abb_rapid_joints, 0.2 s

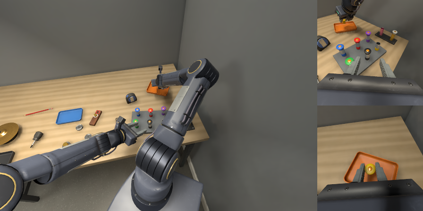R joints -78 -47 -130 89 56 -19 83, 299 -769 863, 38 -59 -71, -84 -54 0, 28. L joints -46 70 14 93 86 22 40, 225 -360 927, -29 -79 -54, -94 34 0, 54. Torso joints 541. Camera 1 -74 1548, 24 -57 -78, -92 -39 0
T_ROB_R: MoveAbsJ [-78.1,-47.4,-130.3,88.9,55.9,-19.4,83.2], vmax, fine, tool0;
T_ROB_R: g_MoveTo 28.5;
T_ROB_L: MoveAbsJ [-45.7,69.6,14.3,93.4,86.1,22.5,39.9], vmax, fine, tool0;
T_ROB_L: g_MoveTo 53.8;
Set_torso [540.7];

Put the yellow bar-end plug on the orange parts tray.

T_ROB_R: MoveAbsJ [-77.6,-48.9,-129.1,88.5,54.9,-20.2,82.6], vmax, fine, tool0;
T_ROB_R: g_MoveTo 0.0;
T_ROB_L: MoveAbsJ [-45.7,69.6,14.3,93.3,86.0,22.5,39.9], vmax, fine, tool0;
